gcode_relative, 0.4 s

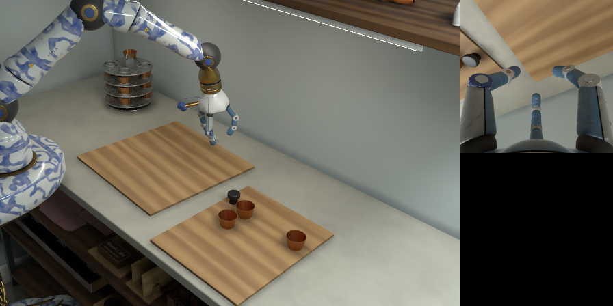R 578 -280 139, 15 -3 -99, 86 49 12, 61, tips 0 -38 146, 33 19 147, -33 19 146. Base. Camera -441 -1306 917, 63 60 -50, 70 -71 4

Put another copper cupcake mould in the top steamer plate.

G91 G1 X0.0 Y0.0 Z0.0 A0.0 B0.0 C0.0 S60.6
M100 (base) -0.5 -86.3 -0.2
